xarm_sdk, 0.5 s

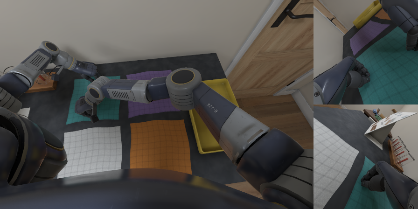R 311 346 16, 1 1 -100, -19 98 1, 0, tips 15 43 125, 22 51 126, 4 49 126, -13 47 122, -27 48 110. L 500 381 15, 0 -2 -100, -19 98 -2, 0, tips 15 -43 125, 21 -55 126, 4 -52 125, -13 -48 122, -28 -49 109. Base. Head 6 64. Camera 94 8 652, 43 4 -90, 10 -99 0
right.set_servo_cartesian([311.1, 346.3, 15.9, 179.3, 0.5, -169.3])
right.set_gripper_position(0)
right.move_thumb(14.6, 42.9, 125.2)
right.move_index(21.6, 50.6, 125.7)
right.move_middle(3.8, 49.0, 126.1)
right.move_ring(-12.7, 47.4, 122.1)
right.move_little(-27.3, 48.5, 109.5)
left.set_servo_cartesian([499.9, 381.3, 15.2, -179.1, 0.1, -169.3])
left.set_gripper_position(0)
left.move_thumb(14.6, -42.7, 124.8)
left.move_index(20.7, -54.9, 125.7)
left.move_middle(3.9, -51.7, 125.5)
left.move_ring(-12.7, -47.9, 121.8)
left.move_little(-28.1, -49.1, 109.5)
base.move(0.0, 0.0, 0.0)
head.move(5.8, 64.2)

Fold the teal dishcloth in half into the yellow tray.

right.set_servo_cartesian([311.3, 346.0, 13.6, 179.4, 0.5, -169.3])
right.move_thumb(17.3, 67.2, 116.0)
right.move_index(19.5, 38.5, 120.6)
right.move_middle(4.4, 42.5, 122.6)
right.move_ring(-12.7, 47.9, 122.0)
right.move_little(-27.2, 48.4, 109.5)
left.set_servo_cartesian([499.7, 382.1, 13.1, -179.2, 0.0, -169.3])
left.move_thumb(16.4, -60.7, 118.7)
left.move_index(20.1, -41.1, 122.3)
left.move_middle(4.5, -42.6, 123.4)
left.move_ring(-12.6, -47.2, 121.7)
left.move_little(-27.9, -48.7, 109.4)
base.move(0.0, -0.1, 0.0)
head.move(5.8, 64.1)
